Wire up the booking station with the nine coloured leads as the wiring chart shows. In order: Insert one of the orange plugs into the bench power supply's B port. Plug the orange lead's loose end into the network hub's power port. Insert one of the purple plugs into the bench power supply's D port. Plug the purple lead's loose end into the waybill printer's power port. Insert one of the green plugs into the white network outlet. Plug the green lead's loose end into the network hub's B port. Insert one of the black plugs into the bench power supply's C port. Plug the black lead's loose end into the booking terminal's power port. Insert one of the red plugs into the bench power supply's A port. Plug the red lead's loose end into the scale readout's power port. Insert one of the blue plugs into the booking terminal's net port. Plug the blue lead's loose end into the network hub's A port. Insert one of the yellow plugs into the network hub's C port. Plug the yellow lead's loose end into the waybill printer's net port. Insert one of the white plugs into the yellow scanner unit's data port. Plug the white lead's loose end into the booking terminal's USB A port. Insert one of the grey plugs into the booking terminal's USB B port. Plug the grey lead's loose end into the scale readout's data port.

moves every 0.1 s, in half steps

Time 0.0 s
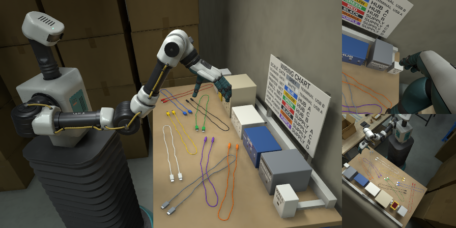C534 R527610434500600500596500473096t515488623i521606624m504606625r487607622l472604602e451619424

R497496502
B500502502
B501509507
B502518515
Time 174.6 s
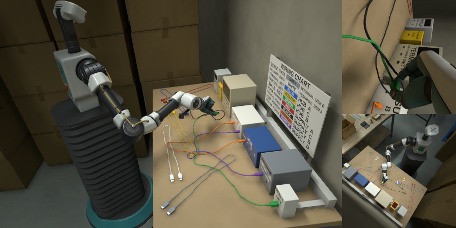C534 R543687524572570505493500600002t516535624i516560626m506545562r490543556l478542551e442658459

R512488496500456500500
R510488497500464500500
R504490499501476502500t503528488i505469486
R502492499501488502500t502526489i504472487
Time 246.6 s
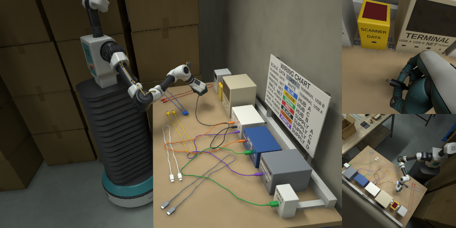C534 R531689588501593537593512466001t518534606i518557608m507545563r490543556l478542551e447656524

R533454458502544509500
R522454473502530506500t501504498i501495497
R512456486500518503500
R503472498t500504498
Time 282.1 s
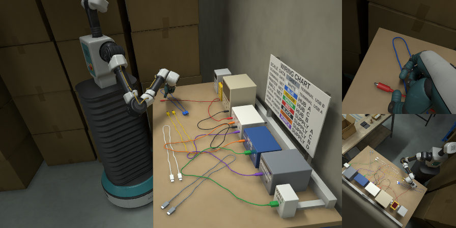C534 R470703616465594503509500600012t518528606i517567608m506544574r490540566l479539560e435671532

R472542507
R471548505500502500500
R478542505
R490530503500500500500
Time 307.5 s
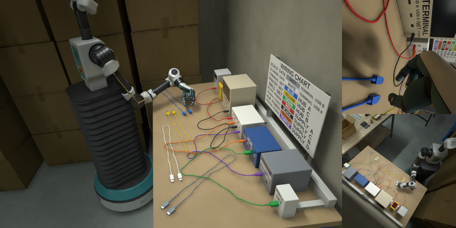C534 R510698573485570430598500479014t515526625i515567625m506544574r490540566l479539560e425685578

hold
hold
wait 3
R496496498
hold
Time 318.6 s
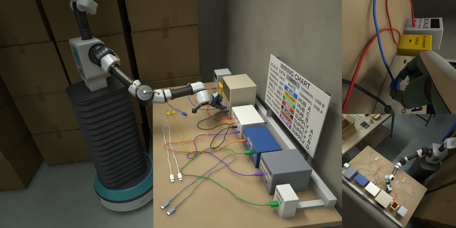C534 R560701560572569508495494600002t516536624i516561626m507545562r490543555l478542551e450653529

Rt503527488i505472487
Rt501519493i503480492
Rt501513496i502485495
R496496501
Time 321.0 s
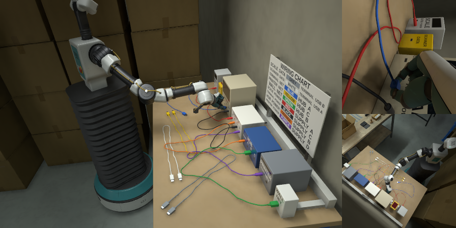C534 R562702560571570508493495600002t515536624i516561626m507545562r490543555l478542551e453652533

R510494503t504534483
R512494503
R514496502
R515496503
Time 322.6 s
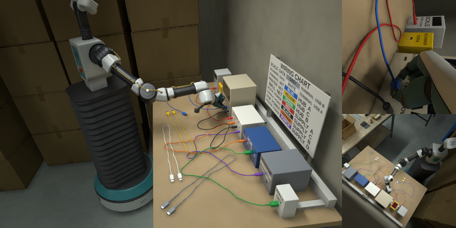C534 R563702560571570508494496600002t516536624i516562626m507545562r490543555l478542551e455652534

Rt503528487i505470486
Rt501511496i502488496
Rt500499500i500501500
Rt500497500i499503500
Rt500495500i499504500
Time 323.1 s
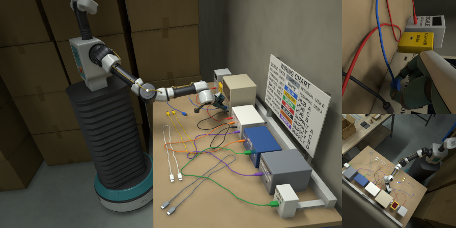C534 R563702560571570508494496600005t516535624i516565626m507545562r490543555l478542551e454652534

Rt500492500i500504499m500500502r500499502l500499501
Rt500494500i500502499m500498507r500498506l501498506
Rt500497500i500499499m499500507r500499505l500499504
Rm499500506r500499507l500499503
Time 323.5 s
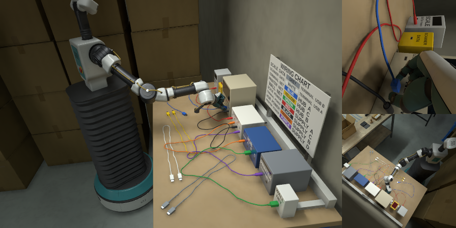C534 R563702560571570507494496600013t515528624i515567625m506544569r490541561l478540555e454652534

Rm500500505l501498503
Rm500499504r500499504
Rm500499503r500500502
Rm500500502l500500501
Rr500500501l500501501
R493486501t500498500i500501500
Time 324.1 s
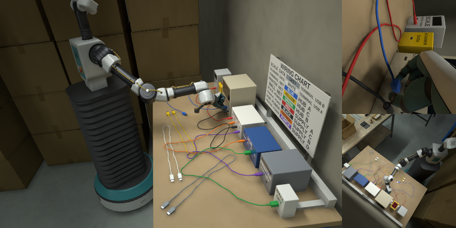C534 R563702560571570508494496600012t515528624i515566625m506543574r490540566l479538558e454652534

R487466500l500501501
R476454499499506498500
R458452502499514498500
R445460508499522498500
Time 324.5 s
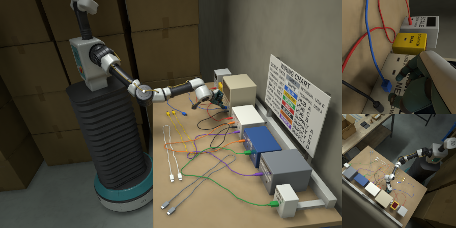C534 R559695560571570504498497600014t515526624i515567625m506544574r490540566l479539559e448650524

R447474514500526500500
R457492519500530500500
R463500521500532500500
R461504521500534500500
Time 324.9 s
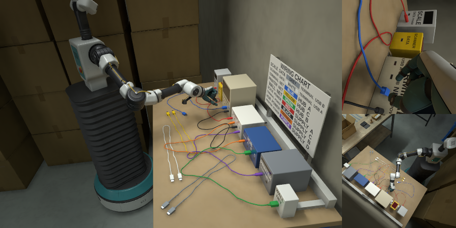C534 R550693562570570489518497598014t515526624i515567625m506544574r490540566l479539559e439650515

R454502519499534498500
R447504517499534498500
R443504515499534498500
R423506515498540501500
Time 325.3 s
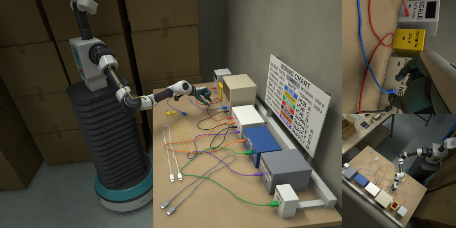C534 R540694565566570472541498591014t515526624i515567625m506544574r490540566l479539559e431657515

R400508518498546501500
R384506518497546500500
R383506514497544500500
R391506510497540500500
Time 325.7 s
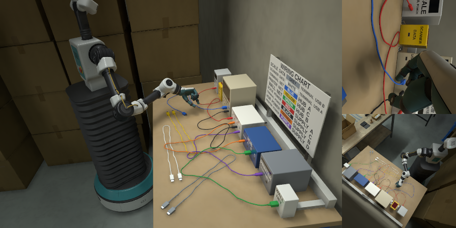C534 R518696567554570453566499575014t515526624i515567625m506544574r490540566l479539559e417670521

R403506510498536501500
R423504510497528502500
R442504508497520502500
R468502505497512502500
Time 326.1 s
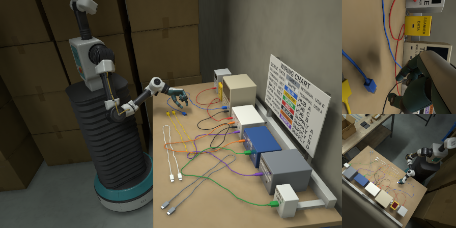C534 R501697568543569443580499560014t515526624i515567625m506544574r490540566l479539559e401682535

R487500503
hold
hold
hold
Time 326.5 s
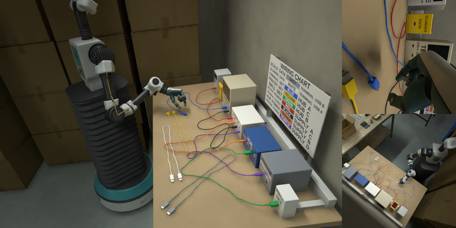C534 R499697568541569441582500558014t515526624i515567625m506544574r490540566l479539559e400683537

hold
R501500504
hold
R501500504
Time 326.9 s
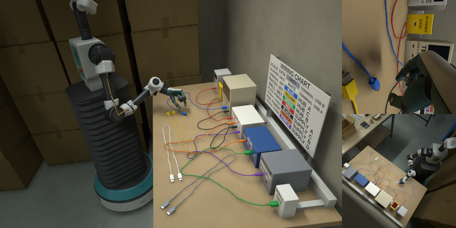C534 R500697569541569441582500558014t515526624i515567625m506544574r490540566l479539559e400684538

hold
hold
hold
R503524498
R505550493502502499500
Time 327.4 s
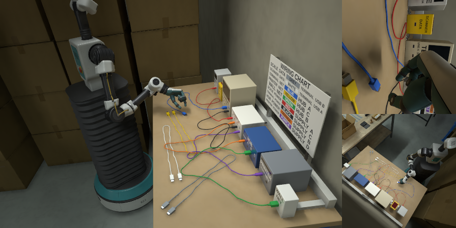C534 R500699569541569441582500558014t515526624i515567625m506544574r490540566l479539559e399684538

R503558495
R502548499
R500532500
R500518500
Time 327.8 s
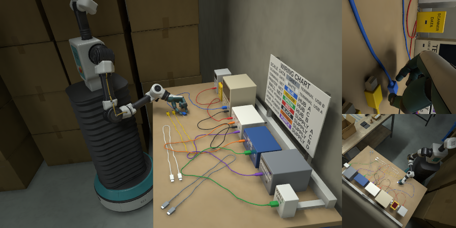C534 R501709567541570441582500557014t515526624i515567625m506544574r490540566l479539559e396684539

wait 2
R500500503
hold
Rt501500501i500501501
Rt501504500i500497500
Rt501505500i500496500
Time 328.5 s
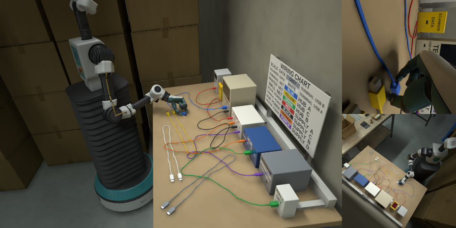C534 R501710568541569441582499557013t514527624i515567626m506544574r490540566l479539559e396684539

Rt501506500i500495500
Rt501505500i500495500
Rt501504500i501494500
Rt501505500i501493500
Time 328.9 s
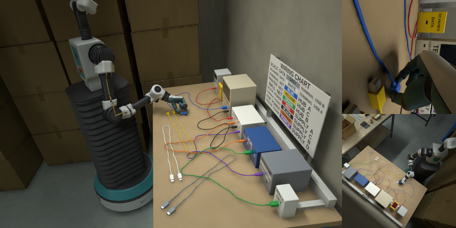C534 R501710568542570441582499557006t514532625i515563626m506544574r490540566l479539559e396684539

Rt501505500i501493500
Rt501501500i501496499
Rt502512496i503486495m500500498r500500498l500500499
Rt503523491i505476489m500500497r500500497l501500497
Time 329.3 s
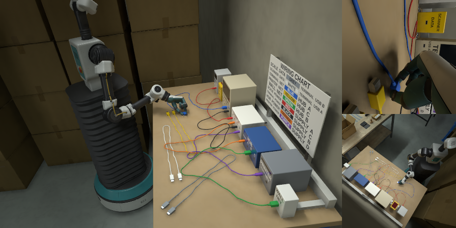C534 R501710568542569441582499557003t515534625i516561626m506544573r490540565l478539559e396684539

Rt504530486i506470485m500500497
Rt503528487m500500497r500500497l501501497
Rt506527488i497472486m500500497r500500497
Rt510528488i503471486m500500497l500500498
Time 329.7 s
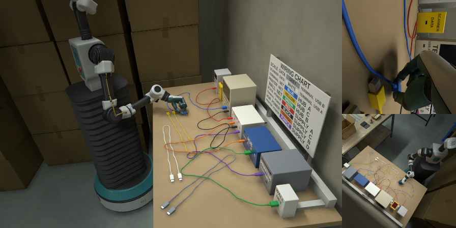C534 R501710568542569441582499557002t509534623i517558625m506544569r490540561l479540555e396684539

Rm500500497r500500497l500500498
hold
Rt509529488m500500497r500501497l500501498
R500500500
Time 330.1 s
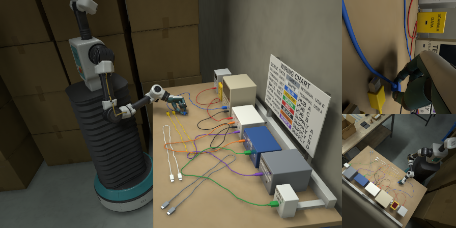C534 R501710568542570441582499557002t510534624i517559625m507544567r490540559l479540553e396684539

R500490500t508529488m500500497r500501498l500501498
R503474500
R509452505498492501500t507526490i504474488m500501498r500501498l500501499
R520438512500482500500t506518495i502482493m500501498l500501499
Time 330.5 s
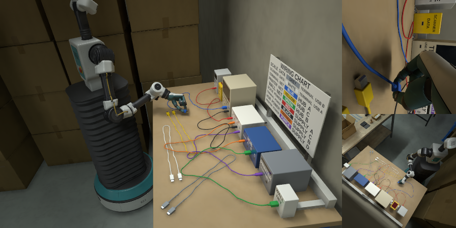C534 R502704568543570443580500560002t509534624i516559625m507545563r490542556l478541551e398683537

R538444519500468500500t506513496i502486495r499501499
R554460523500454500500t505513496r499501499
R562472527500446500500t504516495i502484494
R564480529500444500500t503519494i502481493r500501500
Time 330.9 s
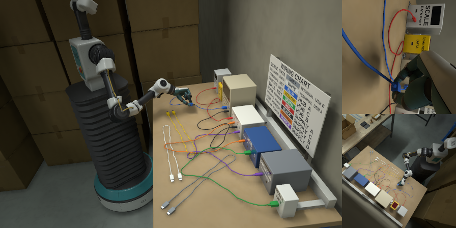C534 R514697573559570459557500582004t510533624i516559625m507545562r490543556l478542551e411673523

R565482530500444500500t504522493i503478491
R566482529500446500500t504524491i504475489
R562482527500448500500t505527489i505473487
R560484524501450502500t506529487i504471485
